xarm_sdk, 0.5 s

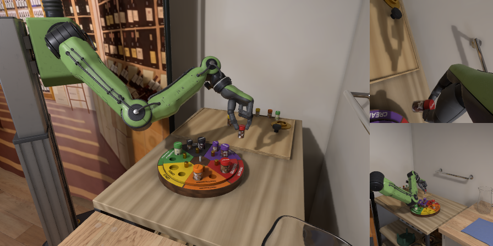R 537 -510 133, -23 -43 -87, 90 -44 -1, 7, tips 15 32 124, 15 64 125, 7 45 63, -10 42 56. Base. Camera 52 -1063 444, 41 83 -38, 89 -45 -2
arm.set_servo_cartesian([537.3, -510.0, 132.6, -179.2, 29.3, 64.0])
arm.set_gripper_position(62)
arm.move_thumb(15.2, 32.4, 124.0)
arm.move_index(15.1, 64.3, 125.0)
arm.move_middle(6.9, 44.6, 62.8)
arm.move_ring(-9.9, 42.1, 56.3)
base.move(0.0, 0.0, 0.0)

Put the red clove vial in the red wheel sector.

arm.set_servo_cartesian([464.2, -548.2, 99.1, -180.2, 30.9, 48.5])
arm.set_gripper_position(0)
arm.move_thumb(16.0, 41.6, 121.3)
arm.move_index(16.3, 55.4, 122.6)
arm.move_middle(6.9, 44.7, 62.8)
arm.move_ring(-9.9, 42.2, 56.2)
